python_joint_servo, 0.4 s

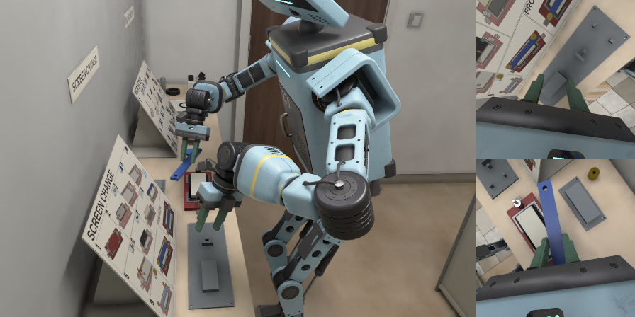R joints 59 38 -60 118 -125 76 -1, 418 -84 872, 18 41 -90, 92 -39 0, 26. L joints 66 70 -70 135 -131 80 0, 375 306 888, 31 5 -95, -87 -40 -30, 44. Torso joints 469. Base. Camera 437 1093 1518, -14 -87 -48, -99 13 6
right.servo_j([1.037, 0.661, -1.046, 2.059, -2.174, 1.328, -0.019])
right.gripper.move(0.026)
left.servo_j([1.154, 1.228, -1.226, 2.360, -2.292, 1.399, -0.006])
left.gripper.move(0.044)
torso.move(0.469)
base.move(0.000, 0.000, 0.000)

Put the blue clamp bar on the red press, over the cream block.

right.servo_j([1.075, 0.619, -1.099, 2.016, -2.055, 1.320, -0.279])
right.gripper.move(0.020)
